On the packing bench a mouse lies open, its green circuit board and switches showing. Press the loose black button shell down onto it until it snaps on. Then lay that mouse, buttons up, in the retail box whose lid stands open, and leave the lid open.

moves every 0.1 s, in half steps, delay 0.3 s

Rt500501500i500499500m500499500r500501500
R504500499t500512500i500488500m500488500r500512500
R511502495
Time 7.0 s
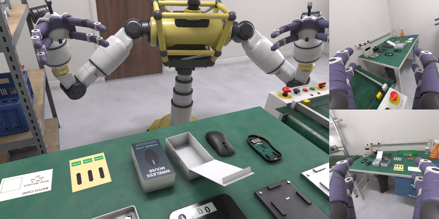C533 R421568457563511423422509438202t529383735i529616735m471616735r471384735e369668564 L652567494448507415418524552202t529617735i529383734m471383734r471617734e733668600

R522504490t500510499i500489499m500489499r500511499
R535506484501502502500t500506499i500490499m500490499r500510499
R547506476502502501500t500505500i500489500m500489500r500511500
R560508470502502501500t500506500i500488500m500488500r500512500
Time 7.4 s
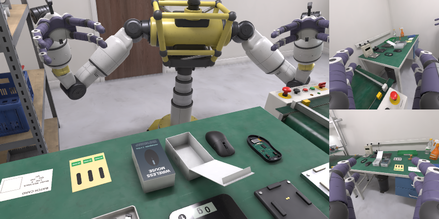C533 R422568457563512423422509438184t529395735i529605735m471605735r471395735e369668564 L652567494448507415418524552202t529617735i529383734m471383734r471617734e733668600

R565512467t500508500i500488500m500488500r500512500e518500474
R572514467501502502500t500508500i500488500m500488500r500512500e523502471
R572514467501502502500t500508500i500488500m500488500r500512500e523500471
R574512466502502501500t500508500i500488500m500488500r500512500e524496468
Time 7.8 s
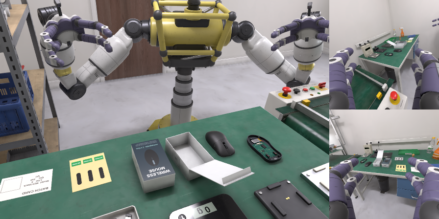C533 R432570451561514422421509439162t529403734i529591735m471591735r471409735e370667562 L651567494448507415418524552202t529617735i529383734m471383734r471617734e733668600

R571514465502502501500t500509500i500488500m500488500r500512500e526496468
R571514465t500510500i500488500m500488500r500512500e527496465
R571514465501500502500t500510500i500488500m500488500r500512500e529498465
R571516465502502501500t500510500i500489500m500489500r500511500e531496462
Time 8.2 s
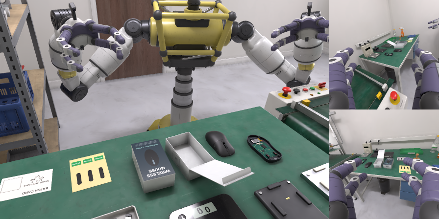C533 R447572444560516422420509441136t529414734i529575734m471575734r471425734e374666555 L652567494448507415418524552202t529617735i529383734m471383734r471617734e733668600

R570512467502502501500t500510500i500495500m500495500r500505500e535496463
R572514467502502501500t500511500i500496500m500496500r500504500e537496462
R571516465503502503500t500512500e539496462
R571516465503502503500t500504500i500491499m500491499r500509499e540496459
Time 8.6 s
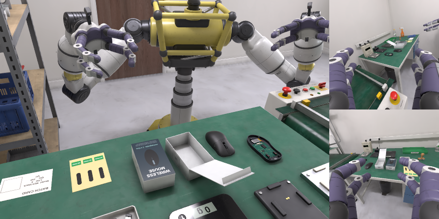C533 R462575437558519421419509442108t529427734i529561734m471561734r471439734e379664548 L651567494448507415418524552202t529617735i529383734m471383734r471617734e733668600

R572516467503502503500t500516498i500472495m500472495r500528495e543496461
R572516467503502503500t500507499i500492499m500492499r500508499e545496460
R571516465503502503500t500500501i500510502m500510502r500490502
R571518465503504503500
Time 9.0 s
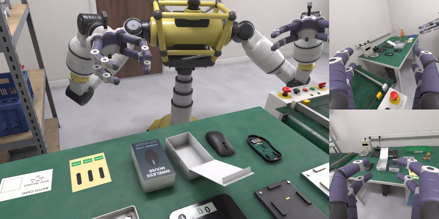C533 R476578430557522421418508444090t529439734i529555734m471555734r471445734e387663539 L652567494448507415418524552202t529617735i529383734m471383734r471617734e733668600

R572518467503504503500t500496501
R572518467505504503500i500503500m500503500r500497500e554494464
R573520464505504503500e560494462
R571518465506504505500e556490463
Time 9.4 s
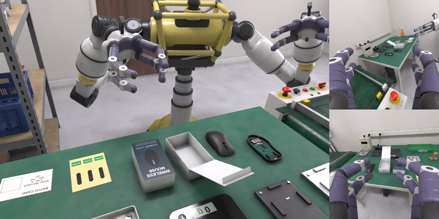C533 R490582423554526420416507446089t529442735i529557735m471557735r471443735e396661531 L652567494448507415418524552202t529617735i529383734m471383734r471617734e733668600

R570518467506504505500e554486464
R570518467506504505500e557484465
R572522467506504507500e559484466
R571522465506506507500e559482466
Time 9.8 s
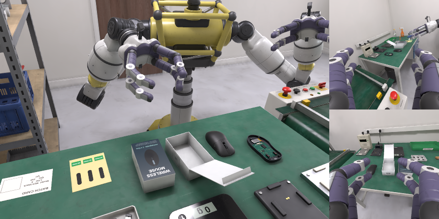C533 R505586416551531420415507449091t529442735i529559735m471559735r471442735e407659523 L651567494448507415418524552202t529617735i529383734m471383734r471617734e733668600

R571522465508506506500e561480468
R571522465508506506500e562478470
R572522467509506508500e564474469
R570524467509508508500e566472470
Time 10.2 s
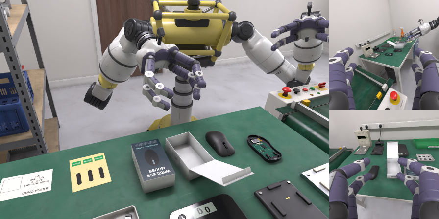C533 R519591409547536419412506452091t529442735i529559735m471559735r471442735e419655516 L652567494448507415418524552202t529617735i529383734m471383734r471617734e733668600

R570526467509508508500e567470472
R570524467509508510500e558460471
R563520472509508510500e535446471
R549520475509508508500e524448476
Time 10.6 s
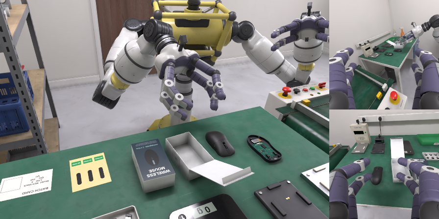C533 R533596402541544420410504456091t529441735i529559735m471559735r471441735e432649510 L652567494448507415418524552202t529617735i529383734m471383734r471617734e733668600

R537512483506504505500e516460485
R524508491505502503500e507472490
R512506492e498480494
hold
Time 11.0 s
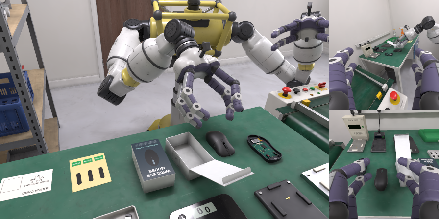C533 R545600396533552421407500462091t529441735i529559735m471559735r471441735e441639504 L652567494448507415418524552202t529617735i529383734m471383734r471617734e733668600

hold
hold
R500502500t500502500i500499500m500499500r500501500
R502510501t500505500i500495500m500495500r500505500
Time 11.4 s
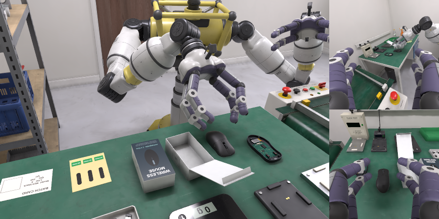C533 R547601395531553421407500463091t529441735i529559735m471559735r471441735e443635502 L652567494448507415418524552202t529617735i529383734m471383734r471617734e733668600

R505520503t500505500
R507534502t500505500i500495500m500495500r500505500
R505542503t500505500i500495500m500495500r500505500
R505544503t500505499i500493499m500493499r500507499
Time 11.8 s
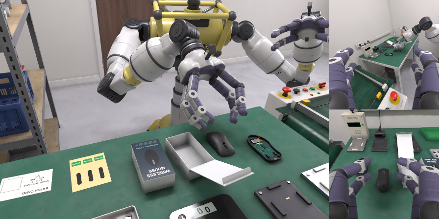C533 R547603396532553422407500462086t529445735i529556735m471556735r471444735e442635503 L652567494448507415418524552202t529617735i529383734m471383734r471617734e733668600

R502540501t500515496i500478495m500478495r500522495
R502534501t500500499i500499500m500499500r500501500
R501532502t500496501e496524509
R500526500500498500500e498522509
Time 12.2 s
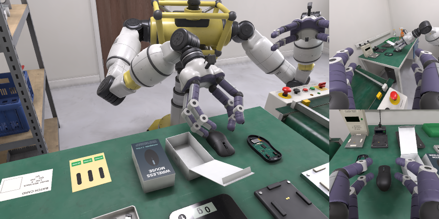C533 R549611396532553421407500463072t529451734i529549734m471549734r471451734e441640504 L652567494448507415418524552202t529617735i529383734m471383734r471617734e733668600

R500520500
R500514500
R502512501r500499500
R500506500
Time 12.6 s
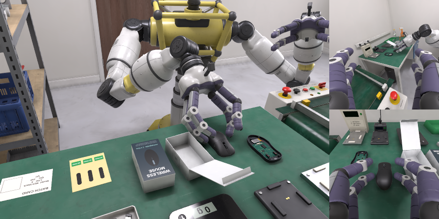C533 R549617396532553421407500462072t529451734i529549734m471549734r471451734e440645506 L652567494448507415418524552202t529617735i529383734m471383734r471617734e733668600

hold
hold
R500502500m500501500r500498500
R500500500
Rr500497501
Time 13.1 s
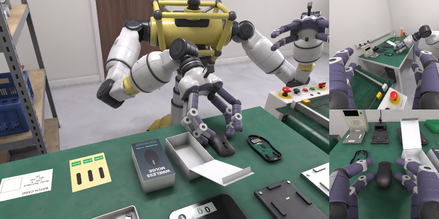C533 R549618396533552421408500462073t529451734i529549734m471549734r471451734e439646507 L652567494448507415418524552202t529617735i529383734m471383734r471617734e733668600

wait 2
Rm500489502r500503500
Rr500511502
Rm500488501
Rm500487500
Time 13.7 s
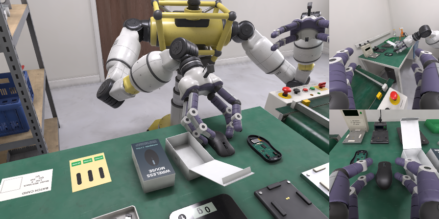C533 R549618396532553422408500462073t529451734i529549734m471550734r471450735e439645507 L652567494448507415418524552202t529617735i529383734m471383734r471617734e733668600

Rm500486499
Rm500486499
Rr500506499
Rr500507499
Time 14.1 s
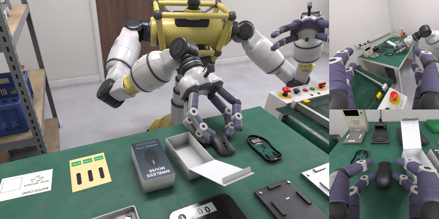C533 R549617396533553422408500462073t529451734i529549734m471541737r471457737e440645507 L652567494448507415418524552202t529617735i529383734m471383734r471617734e733668600

Rm500489498r500508499
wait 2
R502500499
R501492498
R505476496
R509460493
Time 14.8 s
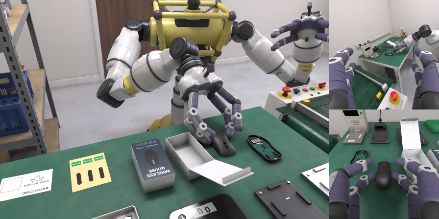C533 R548617396532553422408500462073t529451734i529549734m471538738r471455738e440645507 L652567494448507415418524552202t529617735i529383734m471383734r471617734e733668600

R521450486
R534448474e517430472
R552458462500498500500e528428473
R560468454
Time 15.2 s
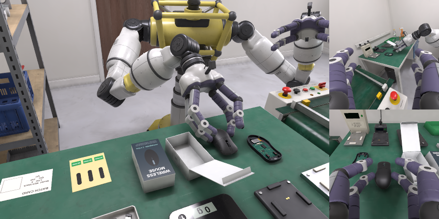C533 R549613396532553422408500462073t529451734i529549734m471538738r471454738e441642505 L652567494448507415418524552202t529617735i529383734m471383734r471617734e733668600

R561486453
R554496457498498499500
R539502470
R526502480e509484495
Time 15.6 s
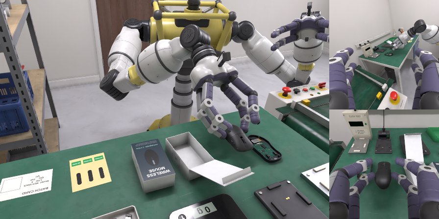C533 R559604388533554422408500461073t529451734i529549734m471538738r471454738e448629500 L652567494448507415418524552202t529617735i529383734m471383734r471617734e733668600

R512500490
hold
hold
hold
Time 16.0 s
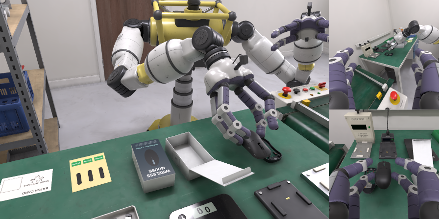C533 R568604382533554423408500461073t529451734i529549734m471538738r471454738e456624499 L652567494448507415418524552202t529617735i529383734m471383734r471617734e733668600

hold
hold
R508502506
R521502515
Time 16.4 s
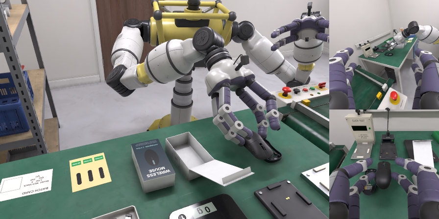C533 R568604381534553422408500460073t529451734i529549734m471538738r471454738e455623499 L652567494448507415418524552202t529617735i529383734m471383734r471617734e733668600

R537506527498500501500e510498499
R547510532498500499500e503486497
R550516536498498499500e501490498
R542520530
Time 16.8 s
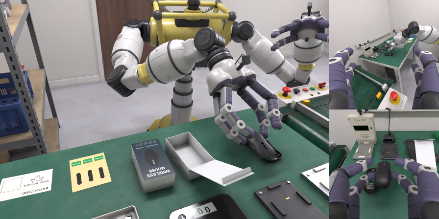C533 R571604383534553422408500460073t529451734i529549734m471538738r471454738e456624499 L652567494448507415418524552202t529617735i529383734m471383734r471617734e733668600

R531526522500498500500
R520526513500498500500
R508522506
R502518501
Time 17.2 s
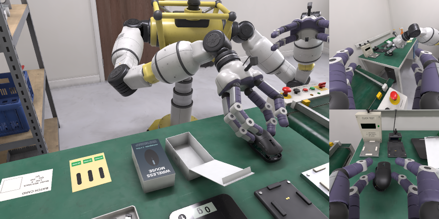C533 R580608390534551421408500460073t529451734i529549734m471538738r471454738e457623498 L652567494448507415418524552202t529617735i529383734m471383734r471617734e733668600

R500516500
R500514500
R500512500
R500508500
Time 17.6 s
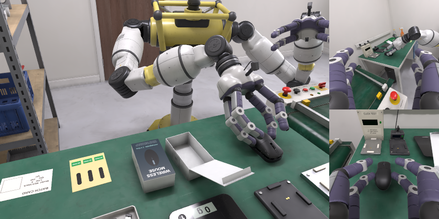C533 R582612391535551421409500460073t529451734i529549734m471538738r471454738e458625499 L652567494448507415418524552202t529617735i529383734m471383734r471617734e733668600

hold
hold
Rm500492498r500507499
Rm500497500r500502500
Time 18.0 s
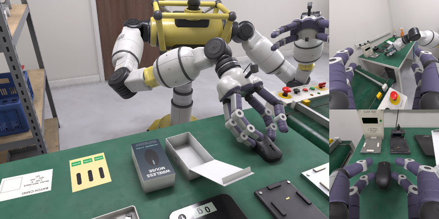C533 R582614391535551421409500459073t529451734i529549734m471538738r471454738e457627499 L652567494448507415418524552202t529617735i529383734m471383734r471617734e733668600

Rt500499500i500501500m500501500r500499500
Rt500498500i500502500m500503500r500498500
Rt500501500i500499500
Rt500504500i500496500
Ri500496500
R500496500
R500494500m500502499r500497499
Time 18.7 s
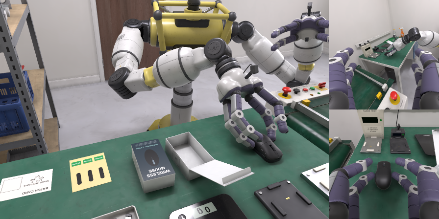C533 R582615391535551422409500459074t529450734i529550734m471541739r471452738e457627499 L652567494448507415418524552202t529617735i529383734m471383734r471617734e733668600

R499486498m500510497r500498498
R501480498m500508497r500500497
R506476492m500505498r500502498
R511480488502502501500m500500499r500502499
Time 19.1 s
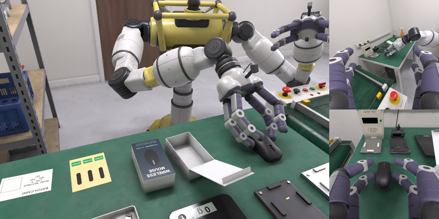C533 R582614391535551421409500459067t529453734i529547734m471542738r471451738e457626499 L652567494448507415418524552202t529617735i529383734m471383734r471617734e733668600

R510486485r500502499
R509490489502502501500m500499499e511470495
R502494493
hold
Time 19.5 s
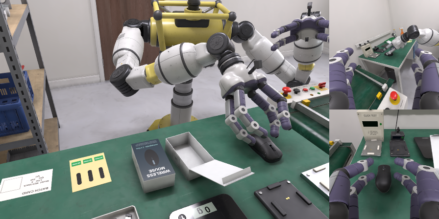C533 R584610389534552422408500460067t529454734i529546734m471548735r471452735e460623498 L652567494448507415418524552202t529617735i529383734m471383734r471617734e733668600

hold
hold
Rt500505500i500494500m500494500r500506500
Rt500512500i500488500m500488500r500512500
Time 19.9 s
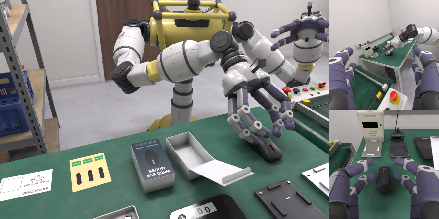C533 R584609388533553422408500461067t529454734i529546734m471547734r471453734e461619498 L652567494448507415418524552202t529617735i529383734m471383734r471617734e733668600

R499502498t500512500i500488500m500488500r500512500
Rt500512500i500488500m500488500r500512500
Rt500503499i500494499m500494499r500506499
Rt500516495i500477492m500477492r500523492
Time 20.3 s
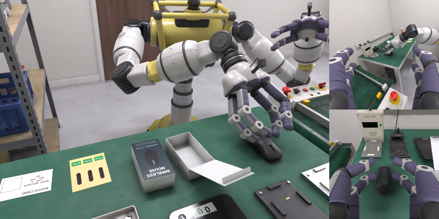C533 R584609388534553422408500461051t529462734i529538735m471539734r471461735e461619498 L652567494448507415418524552202t529617735i529383734m471383734r471617734e733668600

Rt500504499i500494498m500494498r500506498
Rt500515495i500479492m500479492r500521492
Rt500494503i500508504m500508504r500492504
R500502500i500510505m500510505r500490505
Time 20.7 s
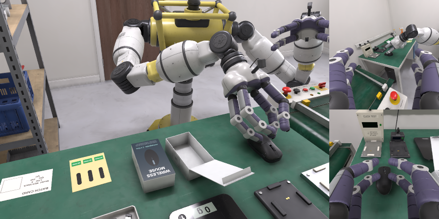C533 R584609388534553422408500460018t529476732i529521730m471521730r471479730e461619498 L652567494448507415418524552202t529617735i529383734m471383734r471617734e733668600

R500510500
R501518498r500494502
R501520498
R501524498i500501500
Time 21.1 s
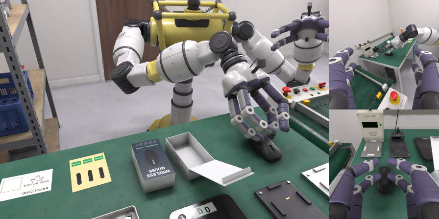C533 R584609388534553422408500460026t529473734i529525734m471525734r471475734e461619498 L652567494448507415418524552202t529617735i529383734m471383734r471617734e733668600

R501532496
R501536496
R501538496502500501500m500498500
Rm500496500
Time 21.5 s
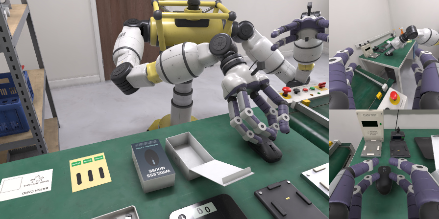C533 R584610388534552422408500460030t529472734i529528735m471530735r471472734e461620498 L652567494448507415418524552202t529617735i529383734m471383734r471617734e733668600

Rm500494499
hold
Rm500493499r500503501
Rm500492499
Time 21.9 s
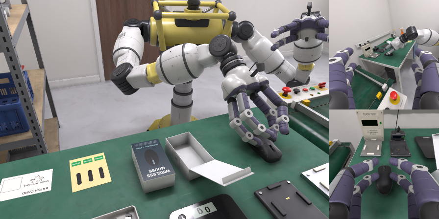C533 R584612388534552422408500461031t529472734i529528735m471532735r471469734e460621498 L652567494448507415418524552202t529617735i529383734m471383734r471617734e733668600

Rt500493500i500507500m500499498r500497500
R501528496t500481500i500519500m500512498r500482500
R501520496t500478500i500522500m500521498r500474500
R502500499m500521499r500477499
R501474502m500512500r500490499
R499470504m500502501r500501500
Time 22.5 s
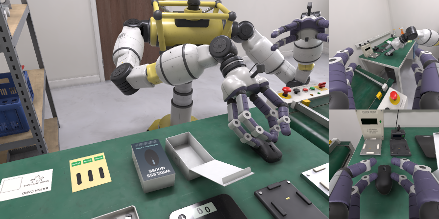C533 R584614387533553422408500460056t529458735i529540735m471540734r471458735e460621498 L652567494448507415418524552202t529617735i529383734m471383734r471617734e733668600

R499480502m500498501r500505500
R499490502m500497501
R499496502r500502500
R497508505
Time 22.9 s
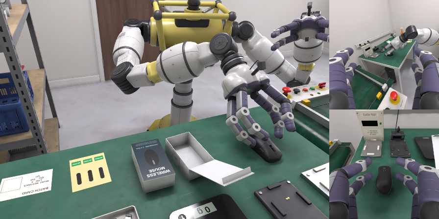C533 R584610388534553422408500460078t529448734i529551735m471554734r471445734e461619498 L652567494448507415418524552202t529617735i529383734m471383734r471617734e733668600

R496516507r500501500
R495520512
R496524514
R498526513
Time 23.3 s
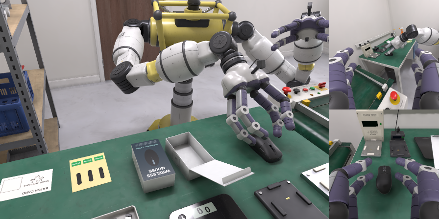C533 R584610389533553422408500460078t529448734i529551735m471552735r471447734e460619498 L652567494448507415418524552202t529617735i529383734m471383734r471617734e733668600

R497524511
R498516507
R497510505e501512502
hold
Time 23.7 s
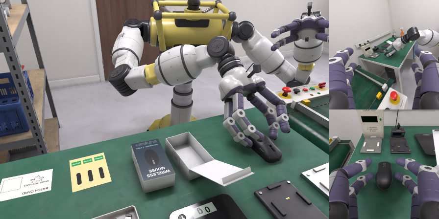C533 R583615391534553422408500461078t529448734i529551735m471552735r471448734e458622498 L652567494448507415418524552202t529617735i529383734m471383734r471617734e733668600

hold
R500500500
hold
hold
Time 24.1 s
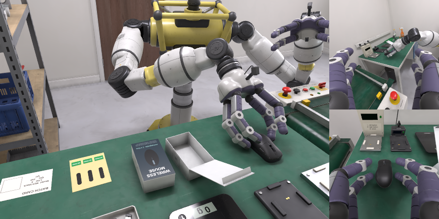C533 R583617392534553422408500460078t529448734i529551735m471552735r471448734e457625499 L652567494448507415418524552202t529617735i529383734m471383734r471617734e733668600

hold
Rm500488502r500512502
hold
Rm500487501r500513501
Rm500485499r500515500
Rm500483498r500516499
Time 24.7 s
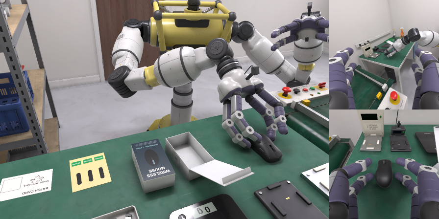C533 R583617392533553422408500460078t529448734i529551735m471550735r471450735e457625499 L652567494448507415418524552202t529617735i529383734m471383734r471617734e733668600

Rr500516498
hold
hold
hold
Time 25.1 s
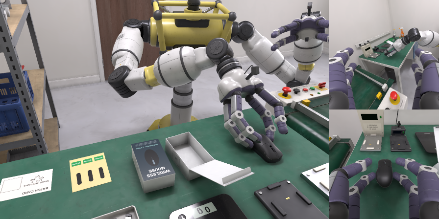C533 R583616392534553422408500460078t529448734i529551735m471543738r471457738e457625499 L652567494448507415418524552202t529617735i529383734m471383734r471617734e733668600

R501498498
R501492498
R499478498
R496462499501500502500
R486444494505500503500
R474436489512498505500
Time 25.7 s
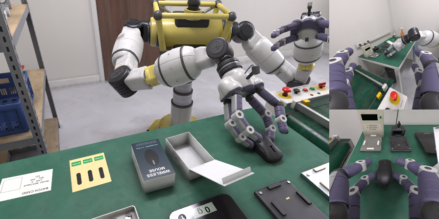C533 R583616392534553422408500460078t529448734i529551735m471542738r471457739e457624499 L652567494448507415418524552202t529617735i529383734m471383734r471617734e733668600

R457434481521498508500
R447436474529498513500
R437446468534498515500e532400495
R430458466535498515500
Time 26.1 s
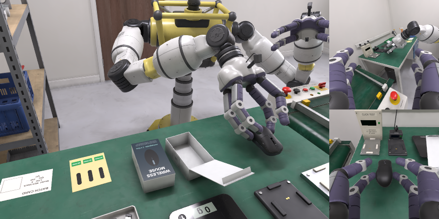C533 R579605390533558425408500460078t529448734i529551735m471542738r471457739e458616497 L652567494448507415418524552202t529617735i529383734m471383734r471617734e733668600

R423468464534498515500
R420472461532498516500
R423476464525500514500
R431480470518502512500
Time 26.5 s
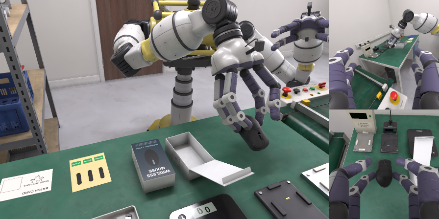C533 R566596385528577442410500457078t529448734i529551735m471542738r471457739e463596496 L652567494448507415418524552202t529617735i529383734m471383734r471617734e733668600

R447488476511502509500
R468492484
R485496492499504504500
R493500496
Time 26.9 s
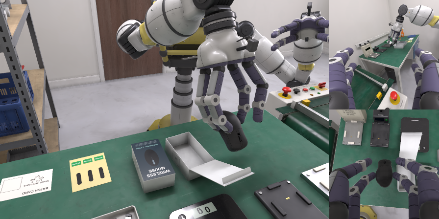C533 R550592379522588459411502455078t529448734i529551735m471542738r471457739e472576498 L652567494448507415418524552202t529617735i529383734m471383734r471617734e733668600

hold
hold
hold
hold
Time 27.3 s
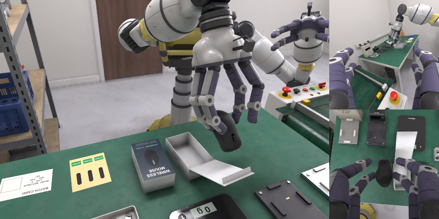C533 R547592377520589460410501456078t529448734i529551735m471542738r471457739e475571500 L652567494448507415418524552202t529617735i529383734m471383734r471617734e733668600

R489498497
R474498495
R452498493
R437498489
R425500484499500498500e450518492
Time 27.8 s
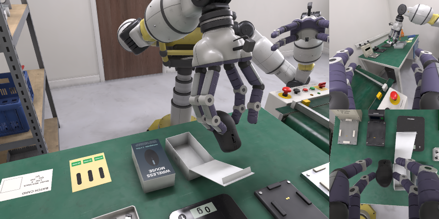C533 R547592377520589459410500456078t529448734i529551735m471542738r471457739e474571500 L652567494448507415418524552202t529617735i529383734m471383734r471617734e733668600

R425502486
R434512488
R447518490
R469528492
